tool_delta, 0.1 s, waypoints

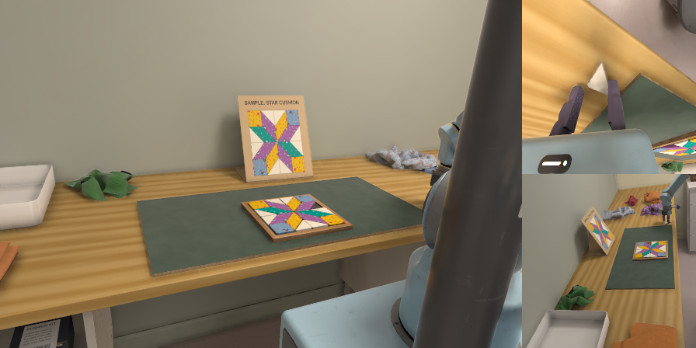R 508 378 896, 0 100 0, -41 0 -91, 37. Base. Camera 405, 1 32 95, 100 -4 0

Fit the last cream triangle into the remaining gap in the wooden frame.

R499500509 B500500500
